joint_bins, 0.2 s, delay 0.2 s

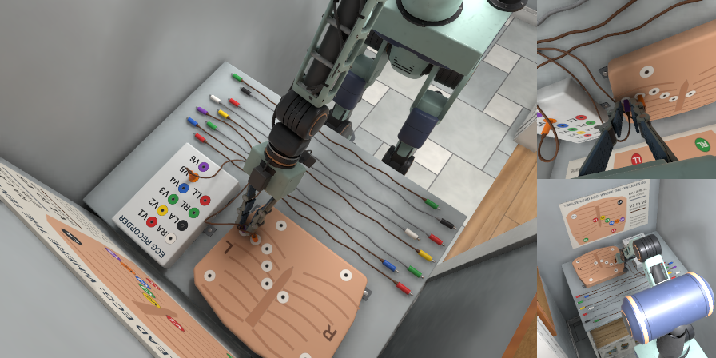R joints -2 41 -4 105 4 -1 2, 677 -32 71, 58 -6 -81, 11 99 1, 18. Torso joints 395. Base. Camera 800 171 828, -28 -28 -92, -61 79 -5

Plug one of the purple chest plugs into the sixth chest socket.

124 116 125 136 127 134 127 33 128 128 128 128
